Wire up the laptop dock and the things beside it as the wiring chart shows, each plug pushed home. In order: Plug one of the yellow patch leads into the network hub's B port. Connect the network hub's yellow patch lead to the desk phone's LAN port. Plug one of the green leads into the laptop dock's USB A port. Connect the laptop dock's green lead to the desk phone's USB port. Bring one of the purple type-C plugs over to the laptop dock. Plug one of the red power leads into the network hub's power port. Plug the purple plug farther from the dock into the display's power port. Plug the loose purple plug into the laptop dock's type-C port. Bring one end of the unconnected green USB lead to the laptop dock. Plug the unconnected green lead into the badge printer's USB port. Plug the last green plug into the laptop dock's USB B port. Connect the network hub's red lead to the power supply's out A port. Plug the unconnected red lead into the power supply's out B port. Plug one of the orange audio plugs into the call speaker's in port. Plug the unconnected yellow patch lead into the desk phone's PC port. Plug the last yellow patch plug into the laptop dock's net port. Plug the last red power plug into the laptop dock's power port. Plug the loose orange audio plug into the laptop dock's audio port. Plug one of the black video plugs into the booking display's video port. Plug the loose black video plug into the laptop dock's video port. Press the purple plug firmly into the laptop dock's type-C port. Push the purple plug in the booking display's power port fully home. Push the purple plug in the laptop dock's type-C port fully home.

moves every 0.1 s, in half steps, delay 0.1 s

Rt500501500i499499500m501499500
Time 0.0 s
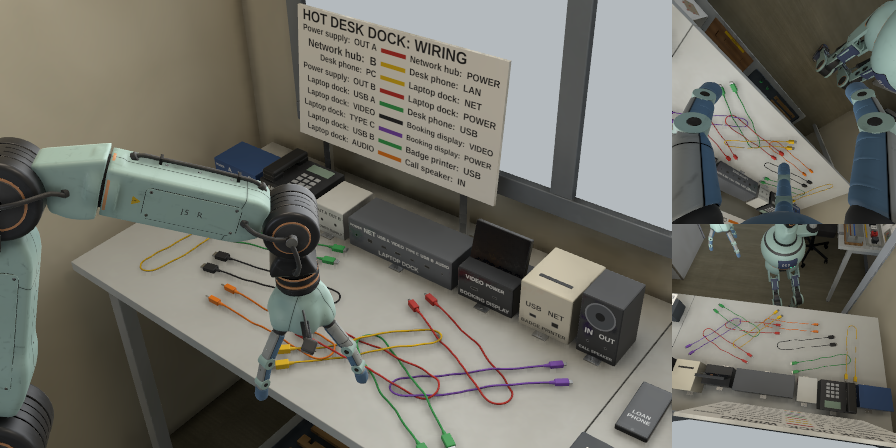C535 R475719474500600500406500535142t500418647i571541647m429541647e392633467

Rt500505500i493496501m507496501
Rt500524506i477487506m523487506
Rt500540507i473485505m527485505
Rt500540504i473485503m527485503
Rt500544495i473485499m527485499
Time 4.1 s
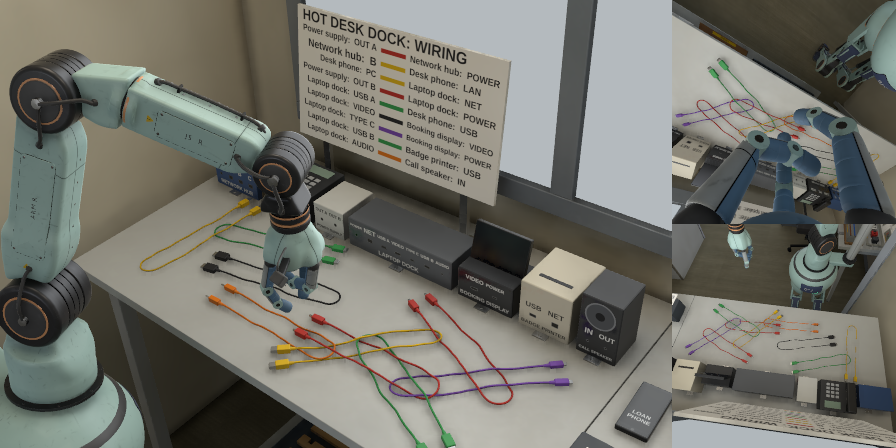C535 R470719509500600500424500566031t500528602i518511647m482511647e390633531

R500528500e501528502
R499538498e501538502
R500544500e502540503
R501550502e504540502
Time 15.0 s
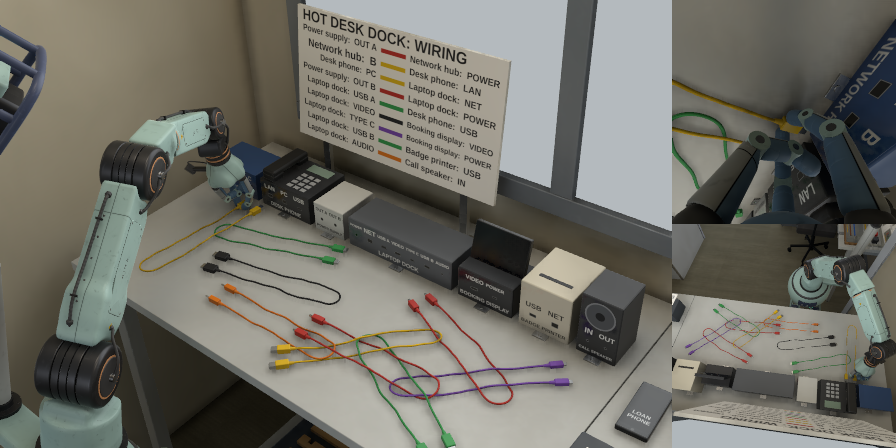C535 R422789683516597515571478567021t500528602i513505647m488505648e391705592

R489498490
R476492479
R460480463
R450468450
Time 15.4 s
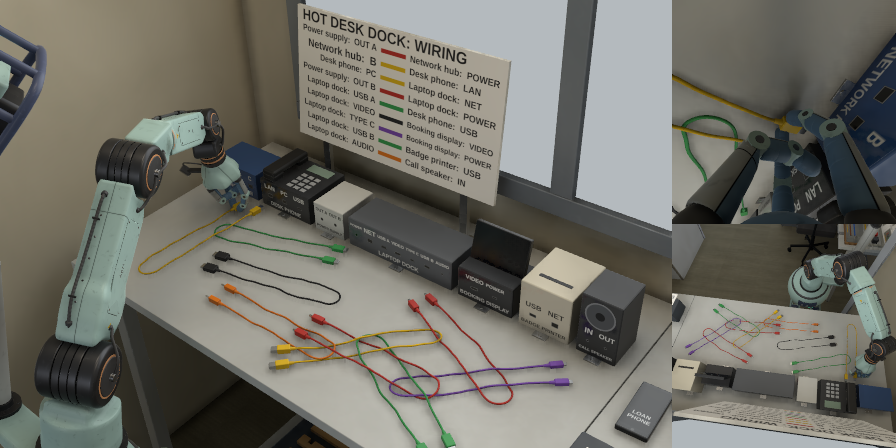C535 R418788680516597515571478567021t500529602i513504647m487504648e390703590

R452448449500498500500
R462432459497494499500
R493434488497490499500
R523446516498490501500
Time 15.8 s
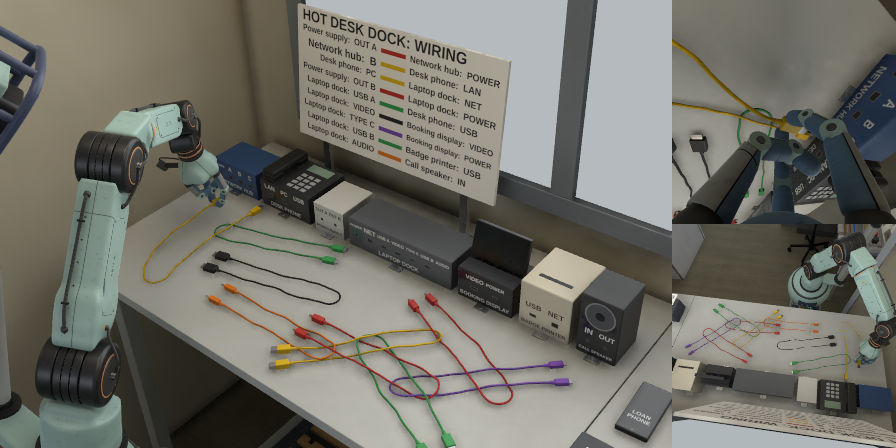C535 R409776671516597516568477569020t500528602i512504647m487504648e386692579

R542476536498492501500
R545506541500494500500
R535516533
R518512519
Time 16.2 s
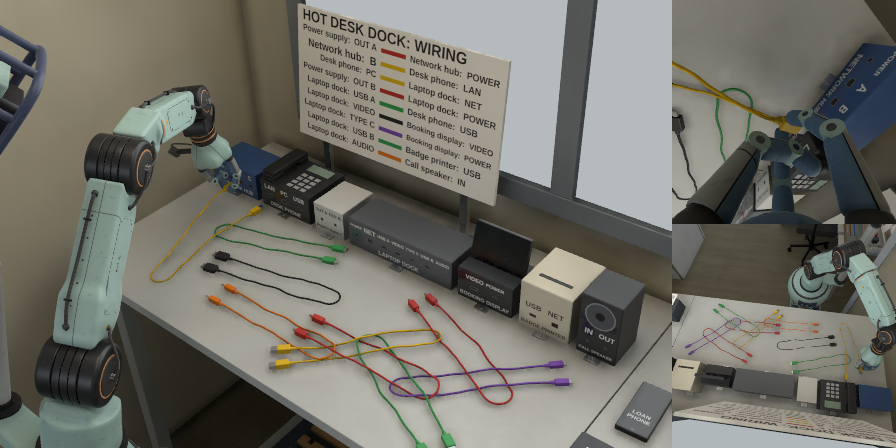C535 R418772678515598516565478573021t500529602i512504647m487504648e388696583

R508506509
hold
hold
hold
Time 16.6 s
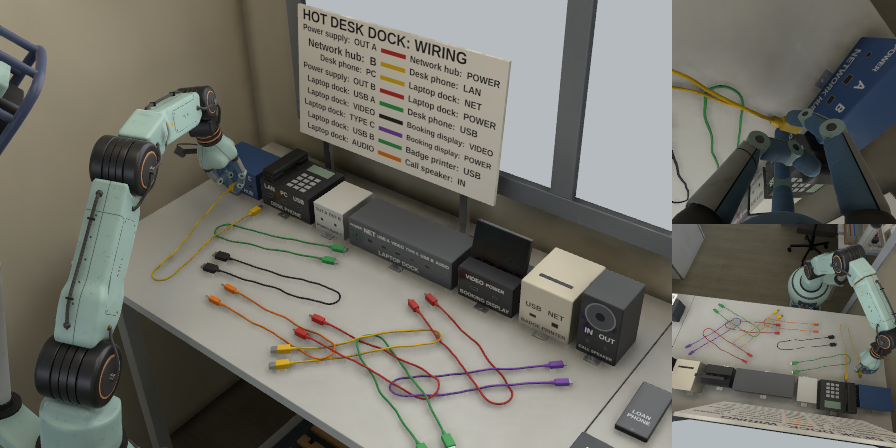C535 R419773680515597516565478573020t500528602i512504647m487504648e389699586

hold
hold
R493504508
R485510518
R479516528499502498500
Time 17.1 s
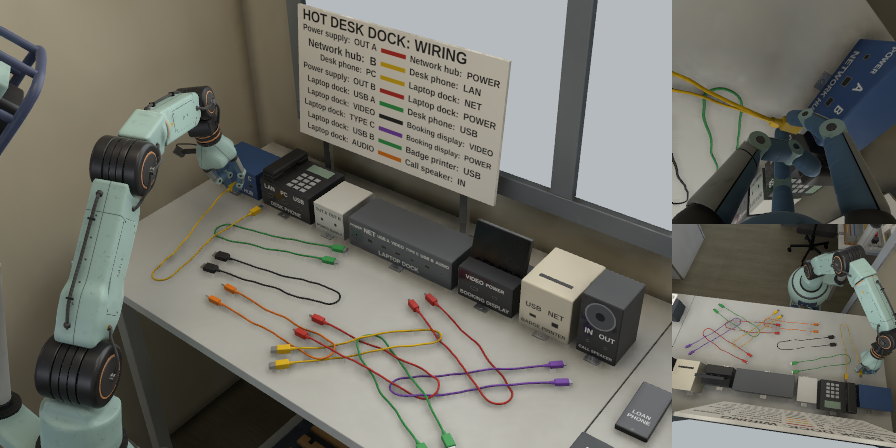C535 R418774681515597517565478573021t500529602i512504647m487504648e389699587

R478518534498502497500
R479524535495502496500
R485526534
R495520524499500498500
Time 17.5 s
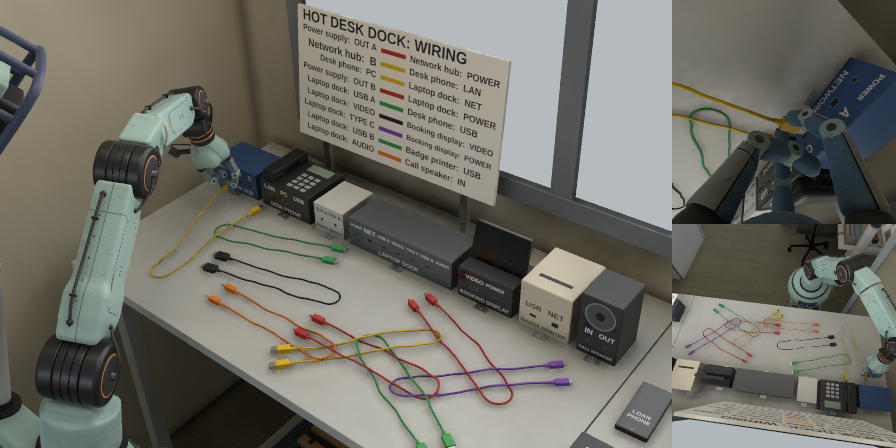C535 R414779688517598514565478573021t500529602i512504647m487504648e387706594

R503512512
R501506506
hold
hold
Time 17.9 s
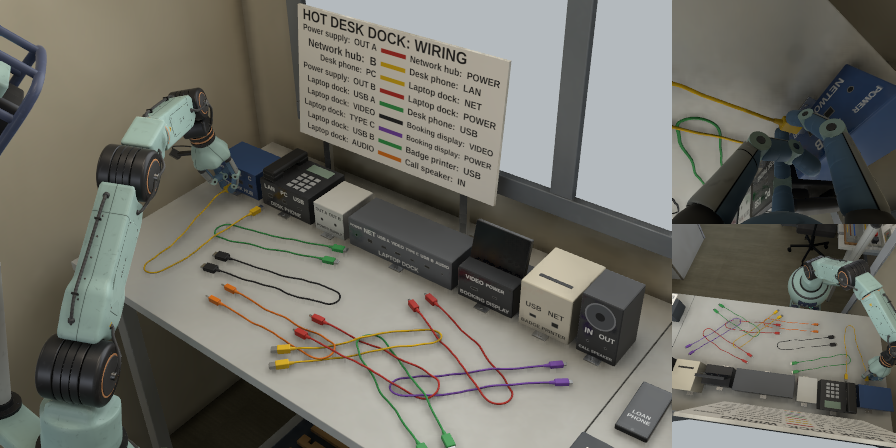C535 R414781691518597514565478573021t500528602i512504647m487504648e387710598

R502500499
hold
hold
hold
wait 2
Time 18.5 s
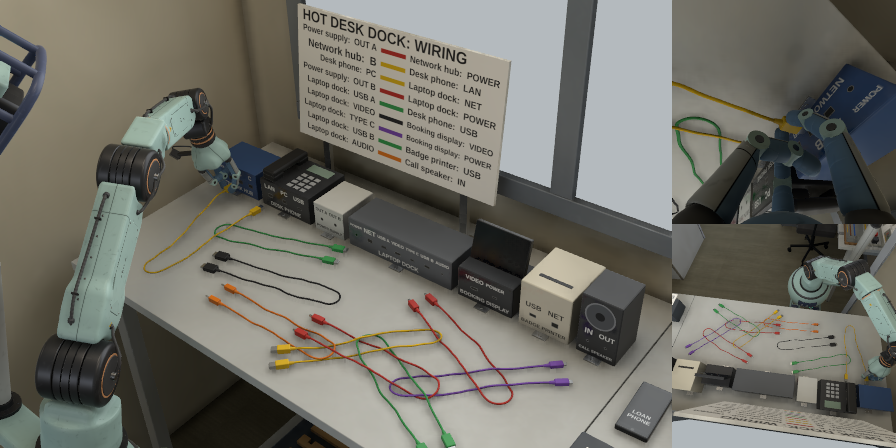C535 R414781691518597514565478573021t500529602i512504647m487504648e387710597

R501500502501502502500
R504498502501502506500
R506498503502502508500
R505500504
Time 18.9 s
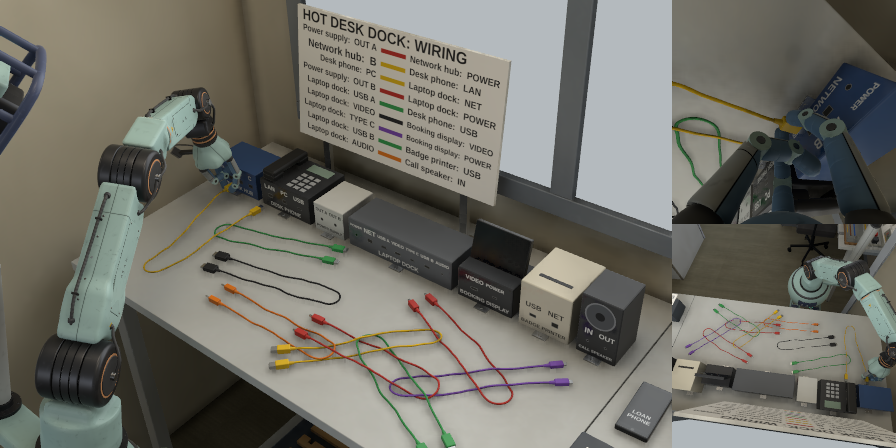C535 R414781691515598514566479572021t500528602i512504647m487504648e388710598

R503502505
R503500505
R505500504
R505502504
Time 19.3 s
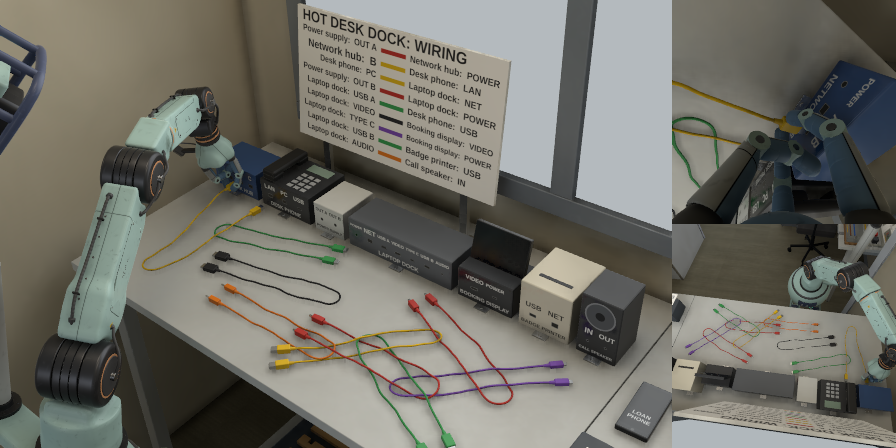C535 R415781692514598515567479571021t500529602i512504647m487504648e388711598

R505500504
R506498506
R506500506
R503502505
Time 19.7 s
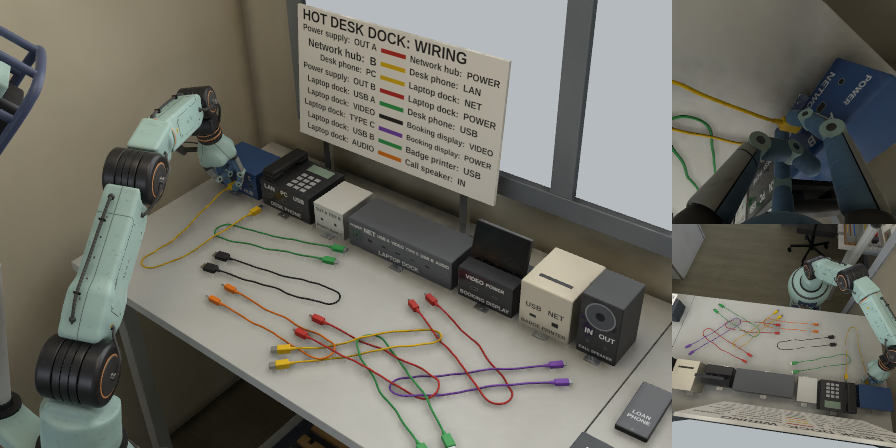C535 R416781693514598515567479572020t500528602i512504647m487504648e389713599

R505500504
R506500506
R499500498
hold
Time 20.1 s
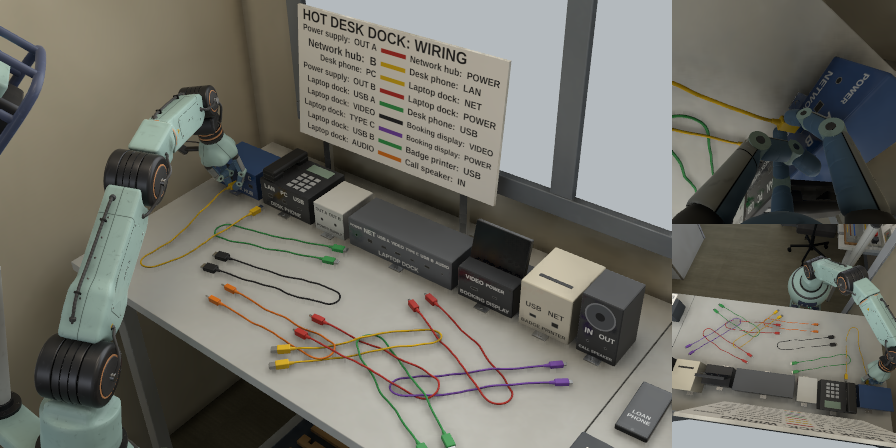C535 R417781694514598515567480572020t500529602i512502646m487502647e389714600

hold
hold
hold
hold
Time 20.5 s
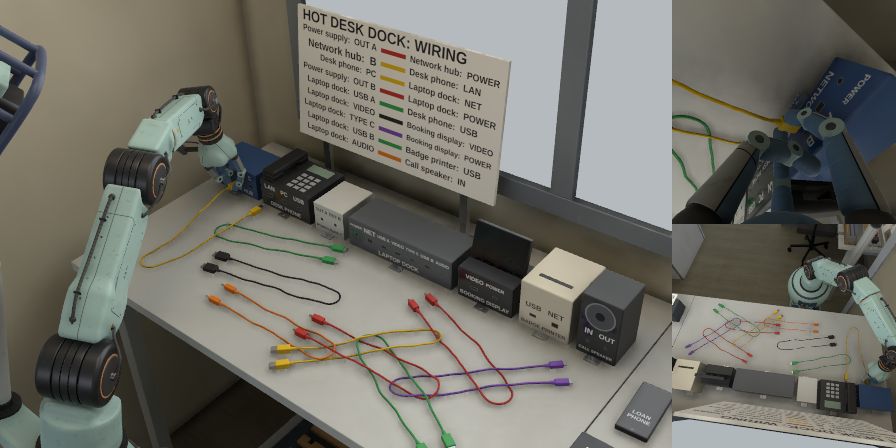C535 R417781694514598515567479571020t500529602i512502646m487502647e389714600

R501500502
R503502505
R507502508
R508502509
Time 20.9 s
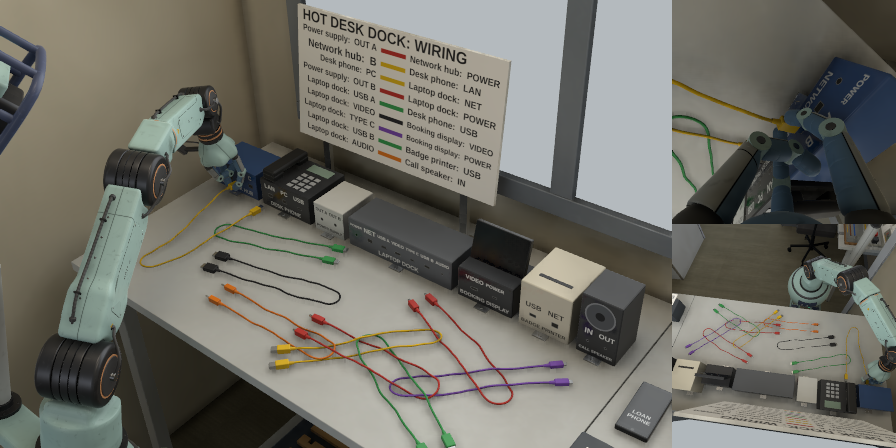C535 R417781694514598515567480572020t500528602i512502646m487502647e389714600

R507502508500498500500
R506502503500492500500
R506502503500490500500
R507502505
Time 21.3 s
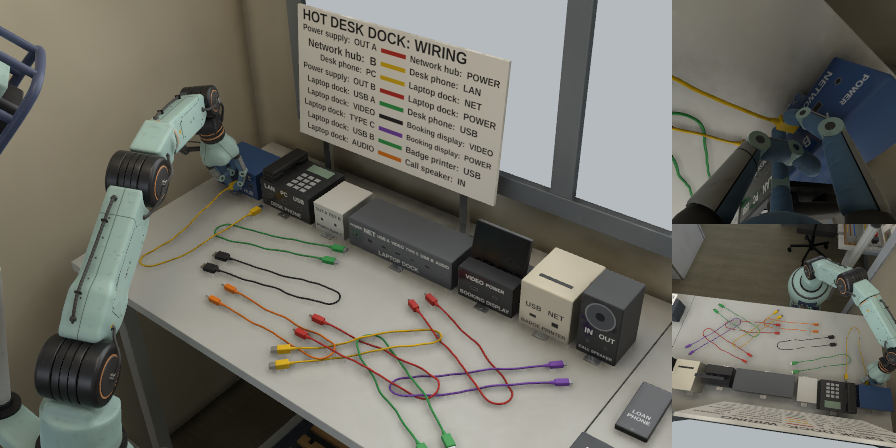C535 R418781695514598515564480574020t500529602i512501646m487500646e389716601

R504502507502506499500
R500502507502518499500
R500502507500518500500
hold
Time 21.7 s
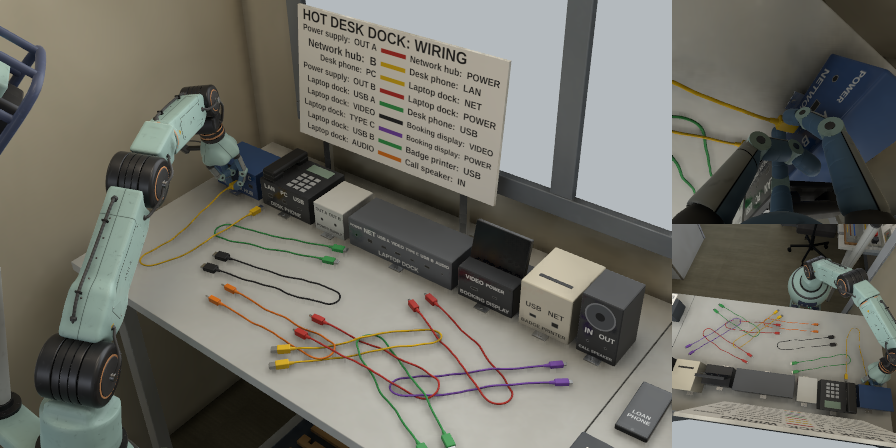C535 R418781695515598514569480570020t500528602i512500646m487500646e389717602

R502500503502500499500
R504500502502492499500
R506500503500490500500
hold
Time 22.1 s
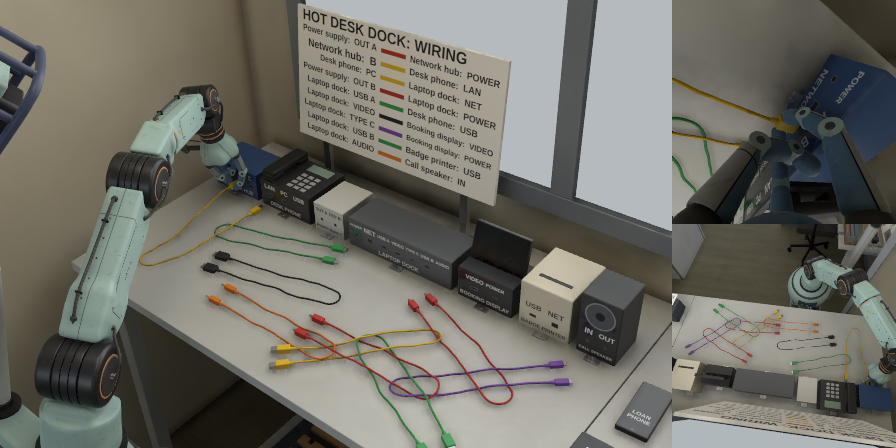C535 R418781695515598514568480571020t500529602i512500646m487500646e389717602

R504502502
hold
hold
hold
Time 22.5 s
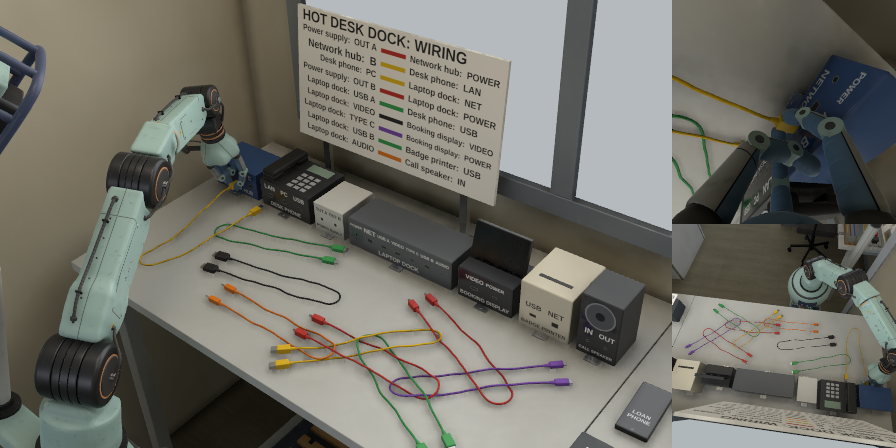C535 R418782695514598514567480572020t500529602i512500646m487499646e389717602

R501500502
R499500498
hold
R499500498
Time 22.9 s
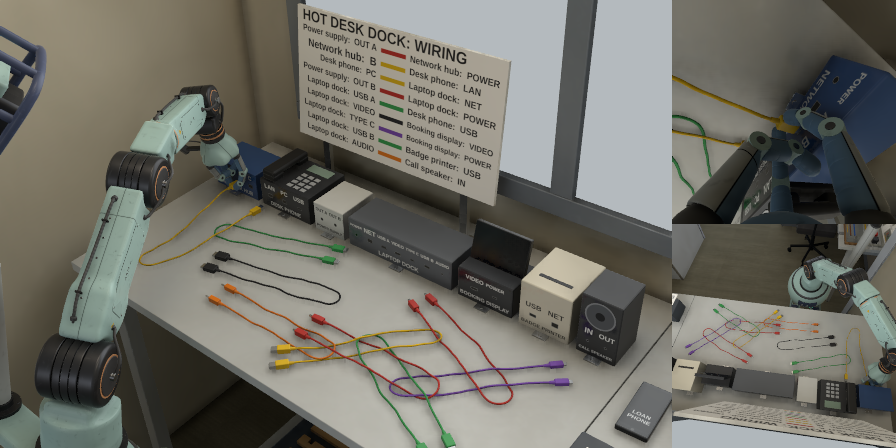C535 R418781695514598514567480572020t500528602i513501646m487500646e389717602

hold
hold
hold
Ri512507499m488507499
Ri511506498m489506498
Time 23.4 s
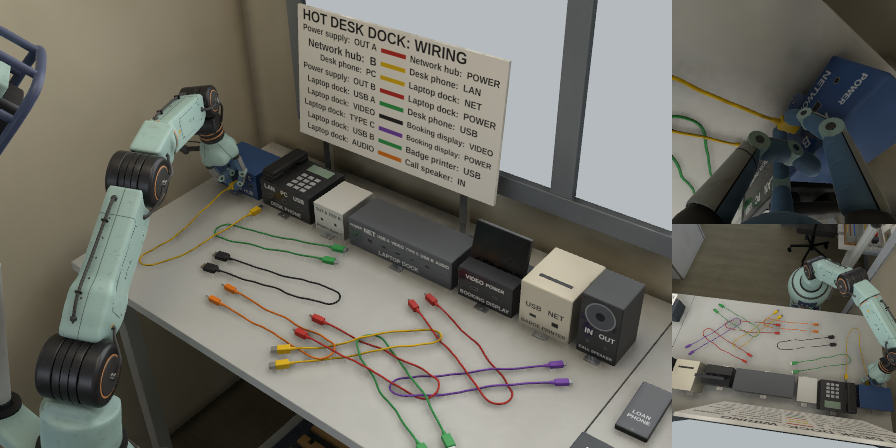C535 R417781695515598514567480571020t500529602i513502646m487501647e389716601

Ri511506498m489506498
Ri506505501m494505501
Ri499503502m501503502
Ri496501503m504502502
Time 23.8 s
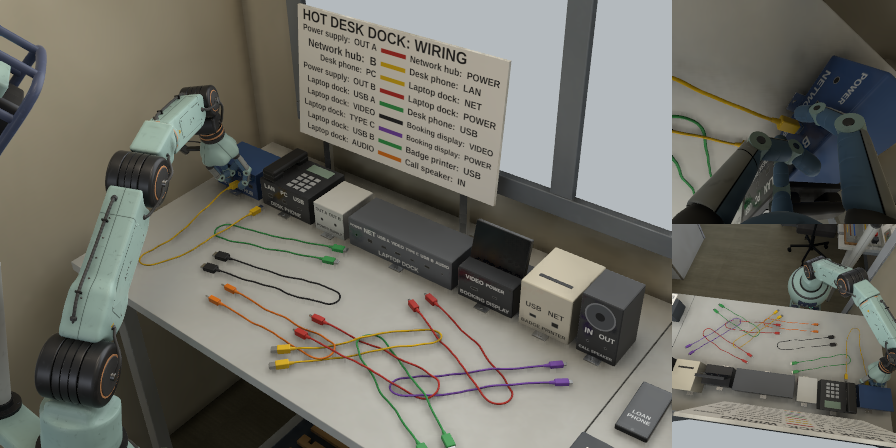C535 R417781695514598514567480571037t500528602i524509645m476509645e389716602

Ri495500501m505501501
hold
hold
R492500491503498498500i499500500
